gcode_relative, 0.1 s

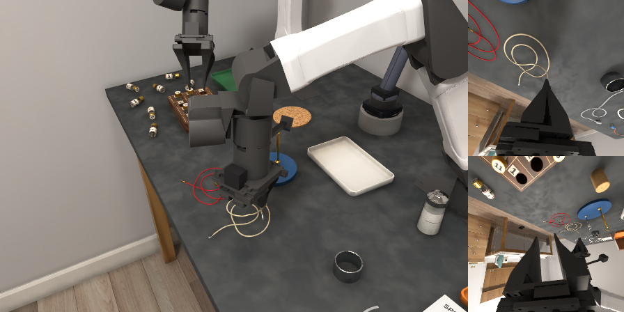R 400 -184 142, 32 52 -79, -88 48 -5, 30. L 421 159 69, 10 4 -99, -43 90 -1, 0. Camera 669 605 556, -32 -73 -60, -90 44 -6

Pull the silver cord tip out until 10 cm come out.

T1 G91 G1 X-1.0 Y12.7 Z-5.9 A1.4 B-3.5 C5.5 S30.0
T2 G91 G1 X-4.6 Y-3.4 Z1.5 A0.6 B-1.4 C-8.4 S0.0
